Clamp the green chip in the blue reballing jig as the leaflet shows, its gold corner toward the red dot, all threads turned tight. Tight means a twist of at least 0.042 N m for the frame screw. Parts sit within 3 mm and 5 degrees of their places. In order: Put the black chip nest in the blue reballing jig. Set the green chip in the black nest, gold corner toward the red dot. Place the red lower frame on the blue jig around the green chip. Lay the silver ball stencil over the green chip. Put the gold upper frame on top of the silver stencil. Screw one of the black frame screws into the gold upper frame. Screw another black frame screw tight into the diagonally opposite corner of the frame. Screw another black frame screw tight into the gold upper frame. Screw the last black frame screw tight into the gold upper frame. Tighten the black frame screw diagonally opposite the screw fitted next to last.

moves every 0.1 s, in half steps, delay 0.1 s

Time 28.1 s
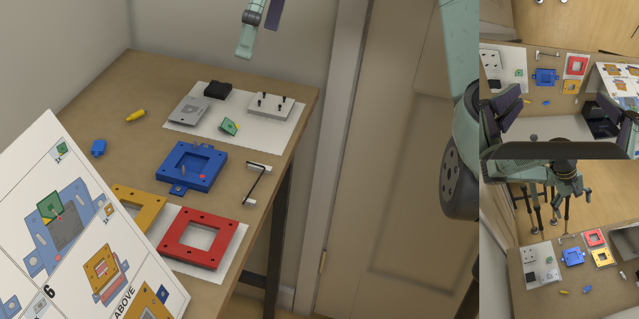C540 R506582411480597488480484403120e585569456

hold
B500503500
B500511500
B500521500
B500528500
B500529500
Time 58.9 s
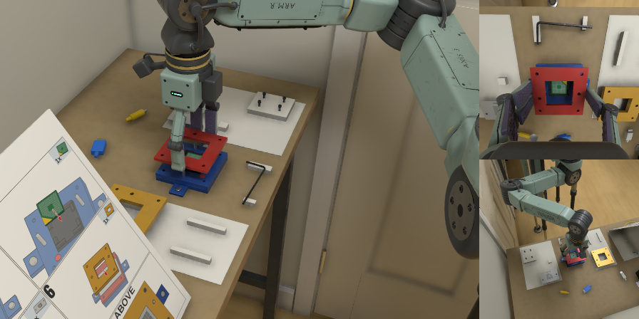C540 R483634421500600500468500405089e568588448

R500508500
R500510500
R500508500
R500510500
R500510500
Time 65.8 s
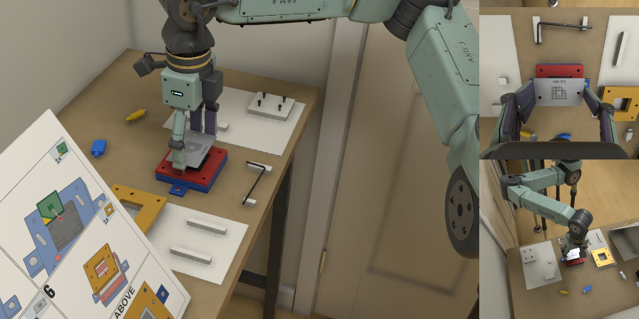C540 R484633421500600500467500405083e569583447

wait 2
R500502500
R500506500
R500508500
R500510500
R500512500
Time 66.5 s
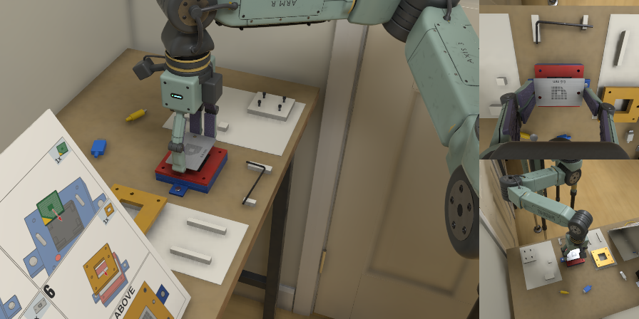C540 R483634421500600500468500405083e569584448

R500514500
R500512500
R500512500
R500508500
R500506500
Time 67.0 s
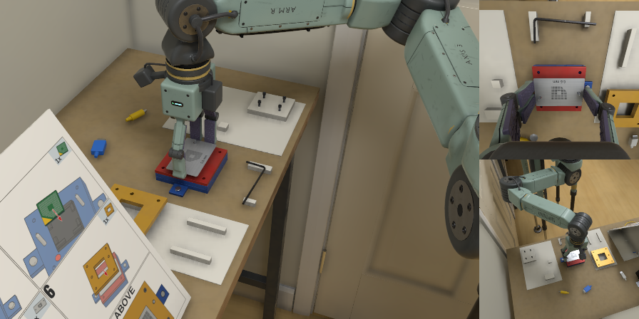C540 R483638421500600500468500405083e569585448

R500504500
R500504500
hold
hold
R500502500500500500510
R500502500500500500509
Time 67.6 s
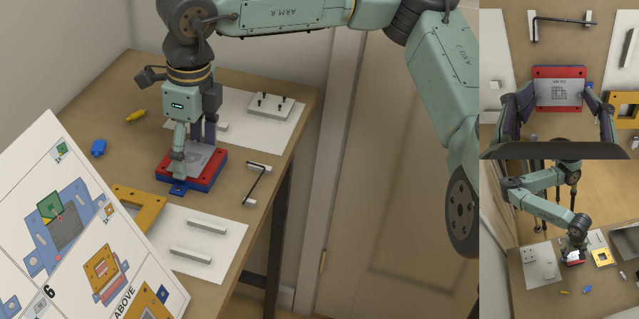C540 R483638421500600500468500405083e569586448

hold
hold
R500490500
R500476500
R490462488
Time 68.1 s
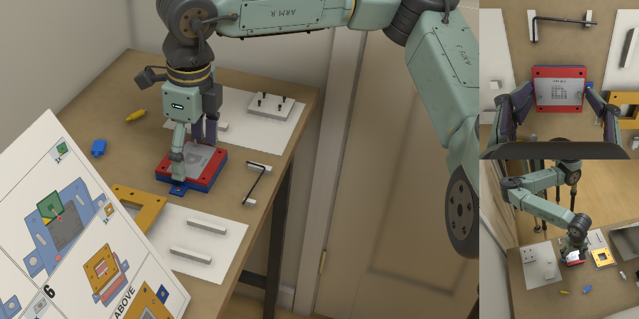C540 R483638421500600500468500405093e570586448

R473458464
R454468439
R440484423
R435496416500500500512
R432500412
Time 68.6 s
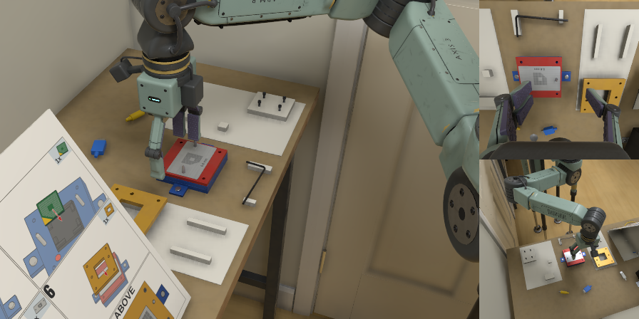C540 R474630408500600500468500405092e554579443

R443508422
R454516439
R470522461
R484526479
R495522493
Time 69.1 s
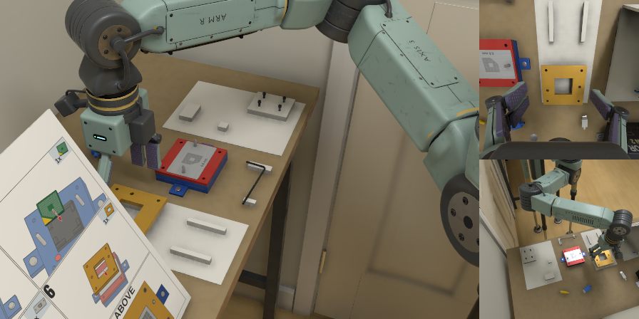C540 R462633393500600500468500405104e540579438

hold
hold
hold
R500512500
R500526500
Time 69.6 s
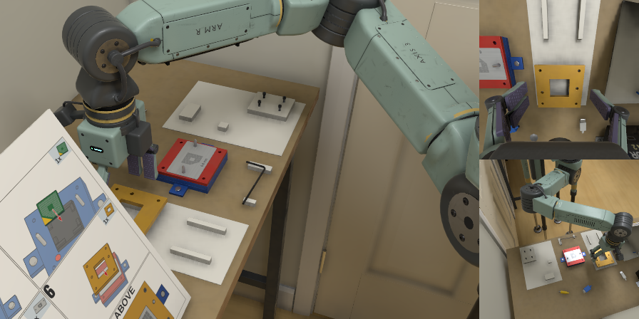C540 R461636392500600500468500405104e539581438

R500530500
R500522500
hold
R500504500
hold
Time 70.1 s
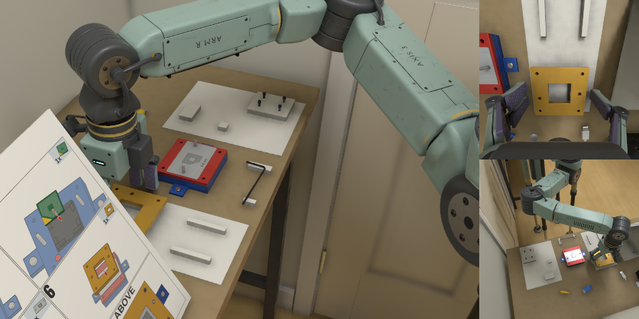C540 R461641392500600500468500405105e539583439

R501500498500500500478
hold
R500500500
hold
hold
hold
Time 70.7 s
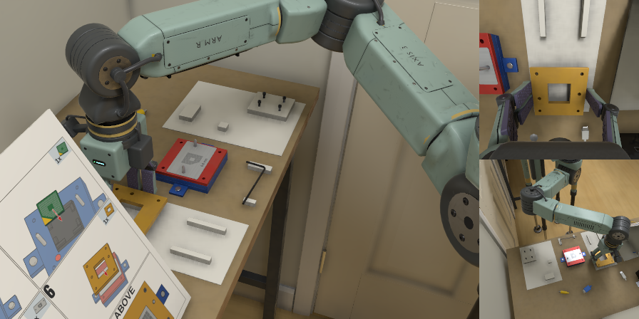C540 R461641392500600500468500405090e539583439

hold
hold
R500492500500500500490
R500478500
R510462512
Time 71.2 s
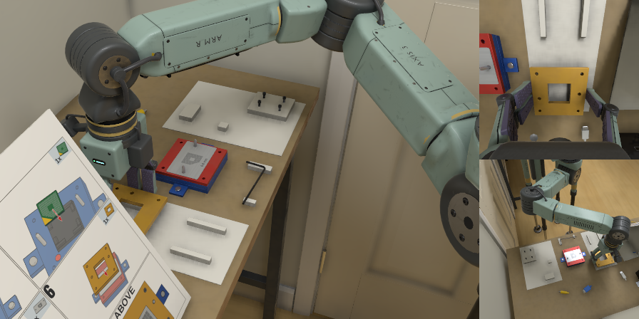C540 R461640392500600500468500405089e539583439

R527454536
R545460558
R555480574
R562494582e579514530
R562500582e581516527
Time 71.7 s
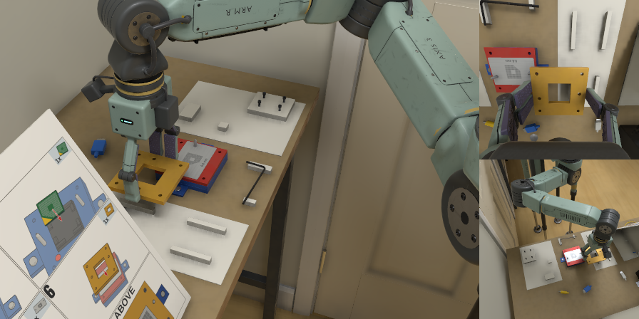C540 R472632407500600500468500405089e555580444

R557498573
R545500558
R532502543
R520508528
R511508514
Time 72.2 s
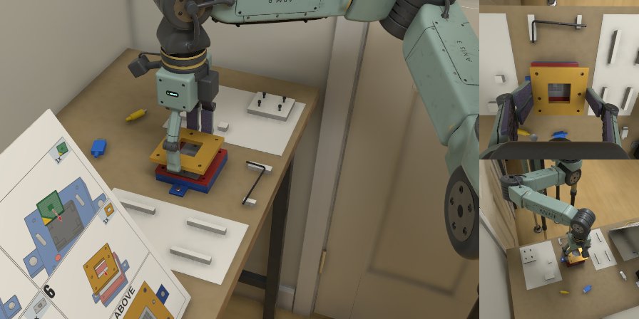C540 R482632420500600500468500405089e568582447

hold
hold
hold
R500500500
R500502500
R500506500
